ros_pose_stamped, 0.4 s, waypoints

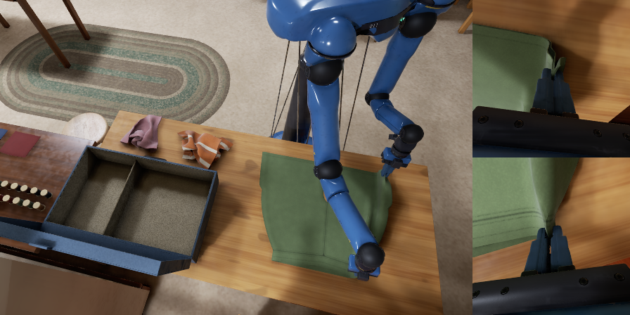R 648 -364 48, 18 10 -98, 70 69 20, 8. L 406 2 68, 18 -20 -96, 73 69 0, 4. Base. Camera 529 -804 1170, -42 24 -88, 52 85 -1
right_pose: {position: {x: 0.6477, y: -0.3638, z: 0.0478}, orientation: {x: 0.385, y: 0.917, z: 0.081, w: 0.066}}
right_gripper: {position: 0.0081}
left_pose: {position: {x: 0.4062, y: 0.0024, z: 0.0680}, orientation: {x: 0.391, y: 0.910, z: -0.056, w: 0.126}}
left_gripper: {position: 0.0041}
base: {forward: 0.0000, left: 0.0000, turn_left: 0.000}

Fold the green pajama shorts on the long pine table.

right_pose: {position: {x: 0.6395, y: -0.3720, z: 0.0638}, orientation: {x: 0.378, y: 0.913, z: 0.118, w: 0.101}}
right_gripper: {position: 0.0070}
left_pose: {position: {x: 0.3847, y: -0.0196, z: 0.0905}, orientation: {x: 0.380, y: 0.906, z: -0.072, w: 0.169}}
left_gripper: {position: 0.0060}
